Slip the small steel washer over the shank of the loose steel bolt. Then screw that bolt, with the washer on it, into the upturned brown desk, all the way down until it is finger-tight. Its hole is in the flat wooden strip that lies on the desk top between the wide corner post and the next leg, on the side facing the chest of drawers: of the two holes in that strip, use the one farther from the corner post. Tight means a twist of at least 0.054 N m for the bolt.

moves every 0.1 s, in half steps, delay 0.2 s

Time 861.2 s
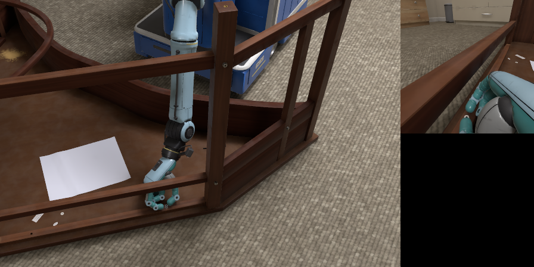C547 R478814460528583452414500450003t520540628i521571630m507551586r488549575l474547568e493674559

R496500498500450500500m500501501r500500502e448506498
R496500498500450500500r500499502l500500501e444494475
R497502500502458499500r500499501e451492470
R498500501500472497500
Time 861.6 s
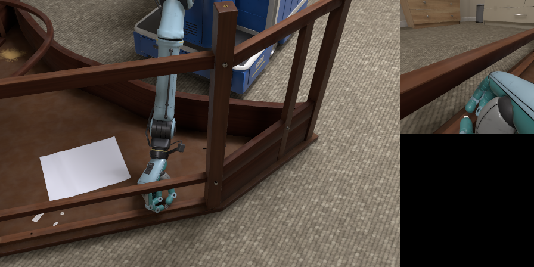C547 R478814460540583462432499426003t520540628i521571630m507552588r488549578l475547570e485677564

R500500503
hold
hold
hold
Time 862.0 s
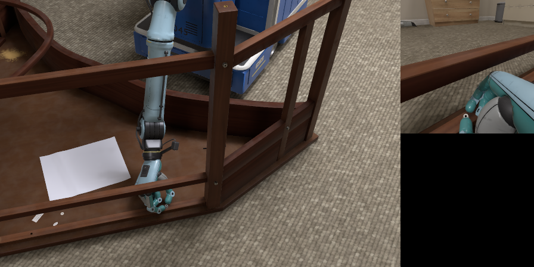C547 R478814460546583469445500417003t520540628i521571630m507552588r488548579l475546571e479676560

Rt500502500i500498500
R501500502500502500500t500505500i501495500
Ri501494500
Rt500504500i501494500
R499500498500502500500t500504500i500494500
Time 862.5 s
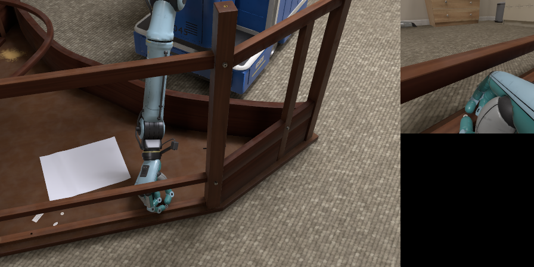C547 R478814460547583469444500417000t520543628i522568630m507552588r488548579l475546571e479676560

Rt500501498i500497498
Rt501506495i501494495m500500497r500500497l500500498
R502500499500504500500t502511493i502490493m500500496r500500496l501500497
R501498502500518500500t502512493i502489493
